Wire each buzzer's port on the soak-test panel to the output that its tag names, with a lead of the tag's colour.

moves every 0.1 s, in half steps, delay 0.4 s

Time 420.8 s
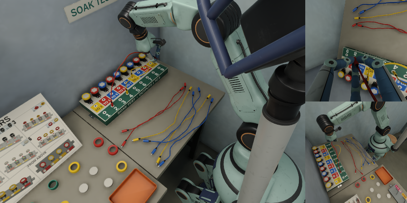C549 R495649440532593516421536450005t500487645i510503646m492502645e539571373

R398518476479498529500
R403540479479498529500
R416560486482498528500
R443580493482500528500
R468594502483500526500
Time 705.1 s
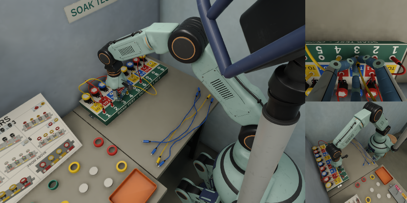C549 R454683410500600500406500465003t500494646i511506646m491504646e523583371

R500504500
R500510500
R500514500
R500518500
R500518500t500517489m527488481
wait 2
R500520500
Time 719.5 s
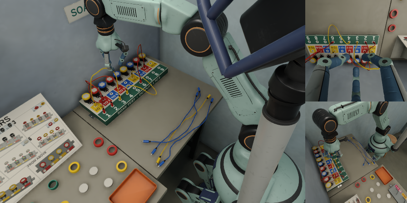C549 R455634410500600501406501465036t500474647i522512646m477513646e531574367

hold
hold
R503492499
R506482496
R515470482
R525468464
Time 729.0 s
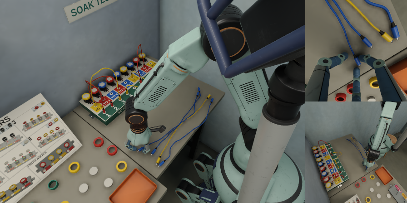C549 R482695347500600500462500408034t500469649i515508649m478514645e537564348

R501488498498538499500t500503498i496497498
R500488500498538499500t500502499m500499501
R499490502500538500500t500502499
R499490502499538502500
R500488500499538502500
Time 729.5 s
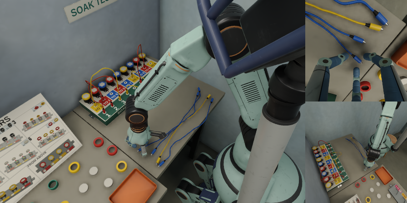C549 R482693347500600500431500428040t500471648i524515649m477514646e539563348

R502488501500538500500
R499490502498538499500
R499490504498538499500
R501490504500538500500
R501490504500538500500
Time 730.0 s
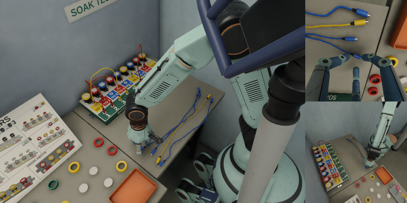C549 R482690347499600499410499457036t500473647i521513647m477513647e541562348

R499490504497538501500
R498490506497538501500
R500492506500538500500
R499494508500538500500
R499494508500538500500
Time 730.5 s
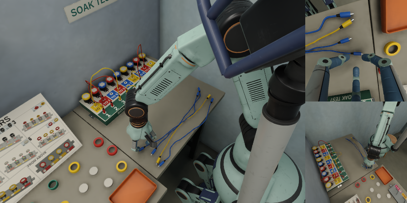C549 R482687348499600499400499493035t500473647i521513647m477513647e543561348

R499496508500538500500
R500498506500532500500
R500500506498524499500
R501500504498514499500
R499500502
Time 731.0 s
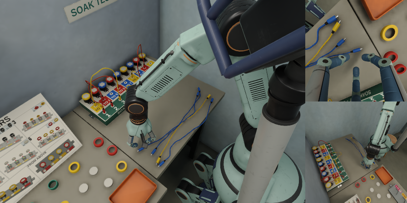C549 R482685350498600499404499529035t500473647i521513647m477513647e545560348

hold
R500500500502500501500
hold
hold
hold
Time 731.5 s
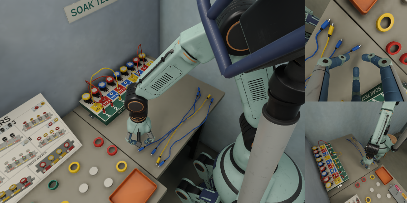C549 R482684351498600499412499547035t500473647i521513647m477513647e545560349

R503510492
R505522485497498501500
R505530480
R504536482
R503532491
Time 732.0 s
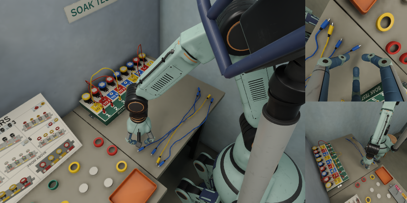C549 R482684351498600499412499547035t500473647i521513647m477513647e545560349

R501520498
R500510500
hold
hold
Ri501500500
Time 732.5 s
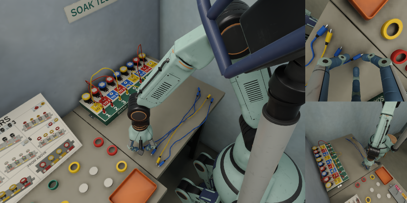C549 R483692347498600498411499546035t500473647i521513647m477513647e541562348

hold
Rt500501500
hold
hold
Rt500501500
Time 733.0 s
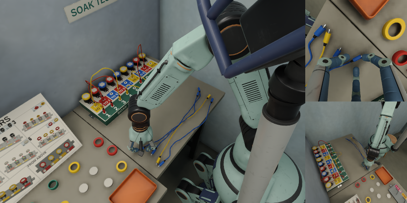C549 R483693347498600498411499546035t500473647i521512647m477513647e540563349

hold
hold
Rt500501500
hold
hold
Rt500501500
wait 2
R500508500t500512500m508496501
R500514500
R500512500m508495501
Rm508495499
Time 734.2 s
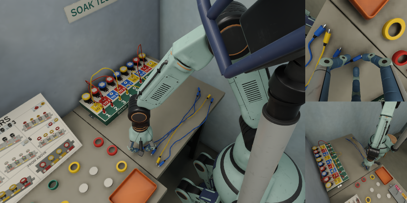C549 R483693347498600498411499546034t500476647i522513647m477513647e540563349

Rm510494499
Rm510494498
Rt500501500m510493497
Rt500502500m510493496
Rt500504499m509494495
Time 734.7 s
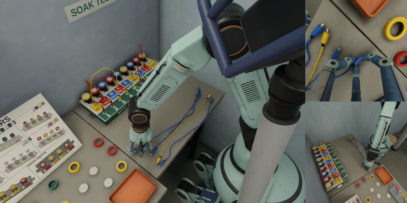C549 R483695347497600499411498546020t500488647i523513647m487508647e539563349

Rt500505498m506496495
Rt500506497m502499497
R503504499496500505500t500507496m499500498
R502502501492500512500
R504500501485498520500t500499500m500499500
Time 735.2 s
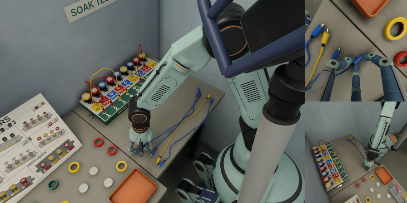C549 R483695347497600498411498546017t500487648i523513647m491505648e539563349

R504498501480496527500t500498501
R505498504482496528500t500497502m501496501
R505500504483494524500t500498502m501495501
R503500503484494522500m502494500
R503500503483492524500t500499501m502495499
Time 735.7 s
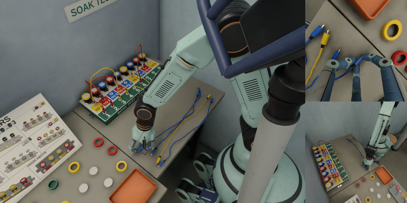C549 R483695347486599490411492545018t500489646i523514647m489507646e542562350

R504502501483492526500
R504502501480490527500t500503498m500502498
R501502503478490528500t500504497m498505499
R499502502485494520500t500505496m496507499
Rt500505496m498504498
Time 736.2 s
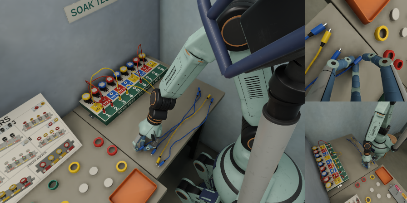C549 R484694347465590473412479543018t500487648i523513647m490504648e546561354

R501498498499498502500t500502498m500500499
Rt500499501m502496500
Rt500495504
Rm502497501
Rt500498502m502498500
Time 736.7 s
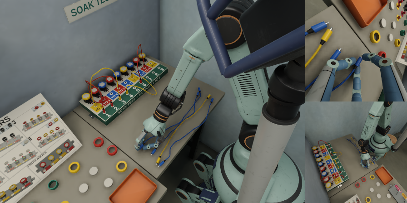C549 R484694347453579461414470542018t500492644i523513647m487510646e544563360

hold
hold
R501502503492496510500t500501499
R501502504485494518500
R502502505480492521500
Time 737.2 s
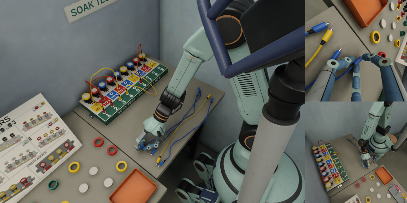C549 R484694347453579461414470542018t500487647i523513647m489506647e544563359

R503500503480492523500
R502500505480492523500
R501502504480492521500t500502499m502499499
R501502503489496513500t500501500m501499500
R503500499496498505500
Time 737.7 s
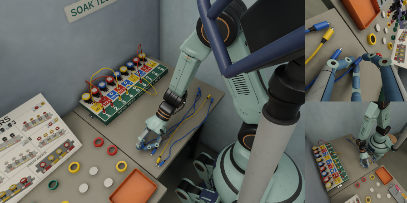C549 R484694348446567450416464541017t500488647i522513647m489506647e541567365

Rt500499501
R500502500
Ri491495499m500500499
Ri491495500
Ri491495500
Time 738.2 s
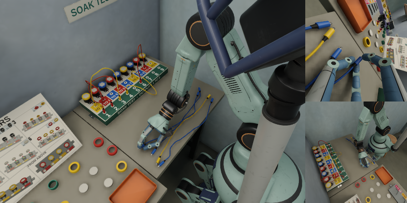C549 R485693348440554441420458542016t500489647i522513647m490506647e536574374

Rt500501499i493496499
Ri491495498m500500501
Rt500502498i489494496
Ri488493495m501500501
Rm503500500
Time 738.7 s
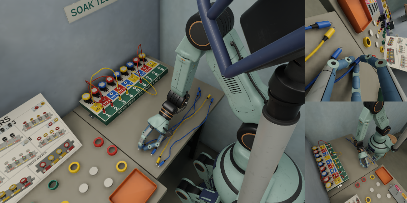C549 R485694348441554441420458542012t500488647i515509648m490506646e536574374

Rt500503499i493495495m505500499
Ri496496496m507500497
Rt500504500i500498497m509499495
hold
hold
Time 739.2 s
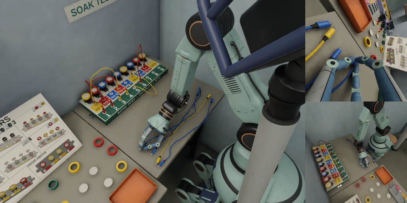C549 R484694348441554441420458542008t500488646i509505646m488506648e536574374

hold
hold
R500498500t500509495i491498496m507492495
R500496500t500517491i482492490m516487489
R500494500t500523486i474488482m523483481
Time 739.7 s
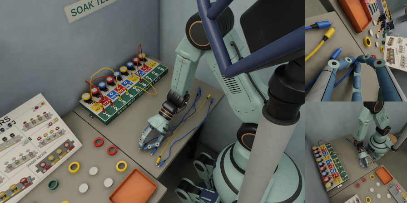C549 R485694348441554441420458542008t500488647i513505646m492508646e536574374

R500490500t500521487
R500482500m523482481
R500476500t500519488
R500474500
R500472500
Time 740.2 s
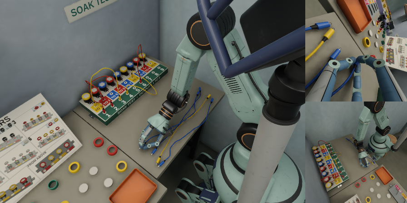C549 R484693348441554441420458542005t500491646i511504645m493509646e536573373

R500476500
R500480500
R500488500
R500492500
hold
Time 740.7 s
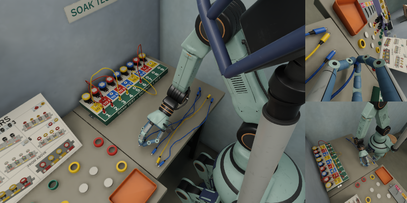C549 R484686348441555441420458542005t500492646i512504645m493509645e541568370

Ri474490482
hold
hold
hold
hold
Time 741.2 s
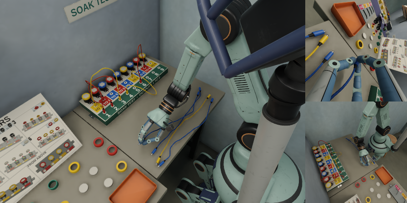C549 R485683348441554441420458542005t500492646i512504645m493509645e543566368

R496492507508496494500
R488482517516490491500
R479468529522486486500
R472458543527486484500
R463444557529484483500
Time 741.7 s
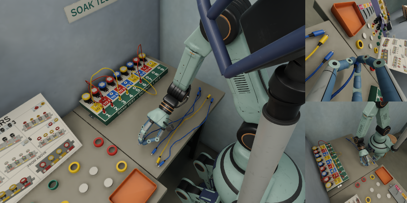C549 R485683348441555441419458542005t500492646i511504645m493509645e543566368

R458434566529484483500
R456430574529484483500t500518489i473491482m522481481
R455430575529484483500
R456434574529484483500
R454438573529484483500
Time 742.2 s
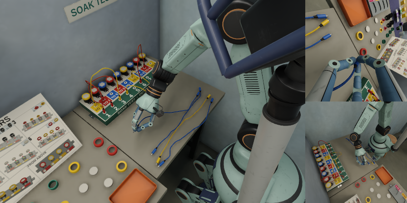C549 R478673360458575449409463520005t500492646i511504645m493509645e551560360

R450440578530484481500
R449446582530484481500
R448456584529484483500
R447466586529484484500
R444482589529484484500
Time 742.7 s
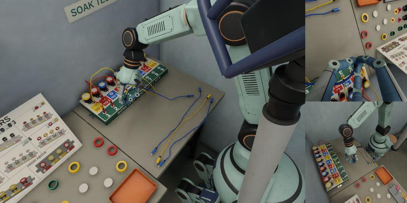C549 R466655381479592467403477497005t500491646i511504645m493509645e549561359

R443498591529484483500
R446526583529482483500t500520488i476488484m522482482
R451554570529482483500
R462582548529484484500
R474596525525486488500
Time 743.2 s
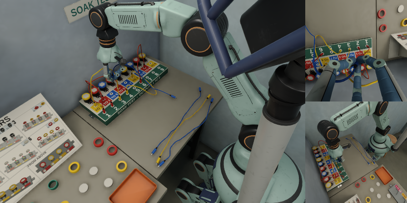C549 R452646405498600491402497478005t500491646i511504645m493509645e531574367

R486592510518490491500
R492578504
R496558501
R498534499
R500518500500498500500
